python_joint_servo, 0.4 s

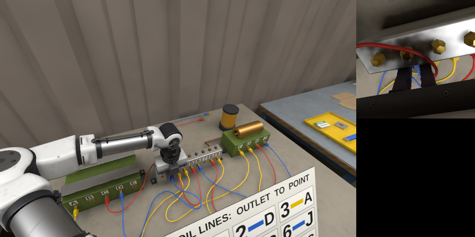R joints -40 98 99 125 -92 -78 -84, 603 -145 53, 0 0 -100, 0 -100 0, 15. Torso joints 673. Base. Camera 249 -32 628, 74 -30 -61, -37 -93 0
arm.servo_j([-0.694, 1.717, 1.728, 2.186, -1.604, -1.362, -1.472])
arm.gripper.move(0.015)
torso.move(0.673)
base.move(0.000, 0.000, 0.000)

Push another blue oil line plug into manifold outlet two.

arm.servo_j([-0.695, 1.719, 1.728, 2.191, -1.582, -1.360, -1.482])
arm.gripper.move(0.000)
